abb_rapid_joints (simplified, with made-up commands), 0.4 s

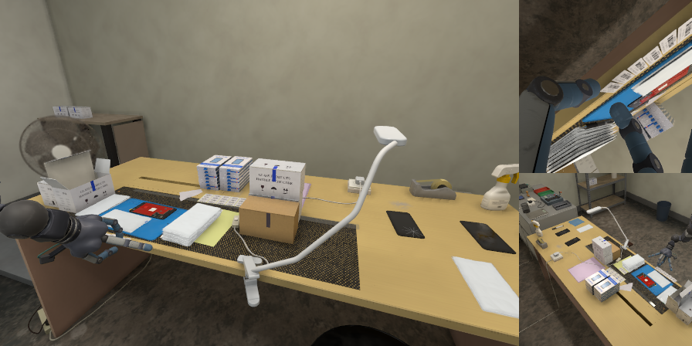R joints 132 -3 48 -74 -60 -75, 128 -143 19, 70 5 -72, 71 6 70, 19, tips 0 -18 147, 112 0 131, 0 17 147, -115 0 129. Torso joints 486. Base. Camera -292 -703 445, 89 29 -36, 31 -95 0
MoveAbsJ [132.4,-2.8,48.5,-73.8,-60.0,-74.8], v10, fine, tool0;
g_MoveTo 19.5;
Set_thumb [0.0,-18.0,146.5];
Set_index [112.3,0.0,131.3];
Set_middle [-0.1,17.5,146.6];
Set_ring [-114.6,0.0,129.1];
Set_torso [486.2];
Set_base [0.0,0.0,0.0];

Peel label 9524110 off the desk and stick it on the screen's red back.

MoveAbsJ [128.5,-1.8,43.1,-67.6,-55.8,-79.2], v80, fine, tool0;
g_MoveTo 20.5;
Set_thumb [0.0,-18.1,146.7];
Set_index [114.6,0.0,129.0];
Set_middle [-0.1,18.1,146.9];
Set_ring [-114.8,0.0,128.9];
Set_base [0.1,-0.2,0.0];
